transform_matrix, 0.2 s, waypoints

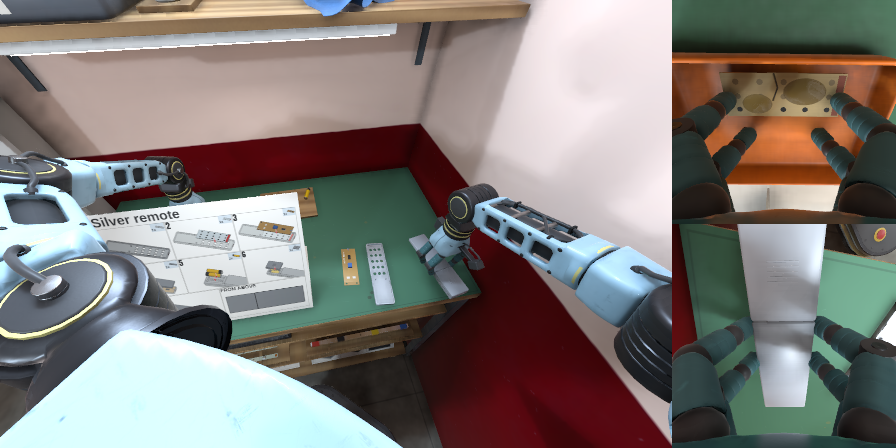R 545 -10 62, 0 0 -100, -79 61 0, 42, tips 18 -29 131, 19 29 131, -19 29 131, -19 -29 131. L 316 658 21, 0 0 -100, 68 -74 0, 79, tips 19 47 131, 19 -48 131, -19 -34 131, -19 34 131. Base. Head 31 50. Camera 119 43 628, 54 33 -77, 52 -85 0
right matrix: -0.613 -0.790 0.000 0.545 -0.790 0.613 -0.003 -0.010 0.002 -0.002 -1.000 0.062; gripper: 0.042; thumb: 0.018 -0.029 0.131; index: 0.019 0.029 0.131; middle: -0.019 0.029 0.131; ring: -0.019 -0.029 0.131
left matrix: 0.737 0.676 -0.001 0.316 0.676 -0.737 0.000 0.658 0.000 -0.001 -1.000 0.021; gripper: 0.079; thumb: 0.019 0.047 0.131; index: 0.019 -0.048 0.131; middle: -0.019 -0.034 0.131; ring: -0.019 0.034 0.131
base: 0.000 0.000 0.000
head: 0.548 0.881

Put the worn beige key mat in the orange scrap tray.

right matrix: -0.613 -0.790 0.000 0.545 -0.790 0.613 -0.004 -0.010 0.003 -0.002 -1.000 0.062; gripper: 0.027; thumb: 0.018 -0.002 0.122; index: 0.019 -0.015 0.107; middle: -0.019 -0.016 0.106; ring: -0.019 0.015 0.107
left matrix: 0.737 0.676 0.000 0.316 0.676 -0.737 0.002 0.658 0.002 -0.001 -1.000 0.021; gripper: 0.064; thumb: 0.019 0.041 0.131; index: 0.019 -0.039 0.131; middle: -0.019 -0.035 0.131; ring: -0.019 0.035 0.131
